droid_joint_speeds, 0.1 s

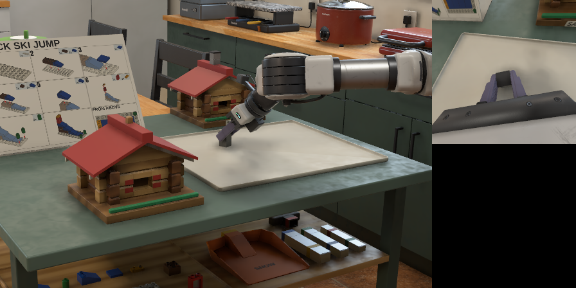R joints -49 89 104 106 142 62 -82, 876 -13 36, 71 8 -70, 11 -99 0, 27. Torso joints 637. Base. Camera -302 1371 545, 63 -72 -28, -75 -66 2

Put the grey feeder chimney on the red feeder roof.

[-0.01, 0.03, -0.03, 0.02, -0.04, 0.02, 0.02, 1.00, 0.000, 0.000, 0.000, 0.00]
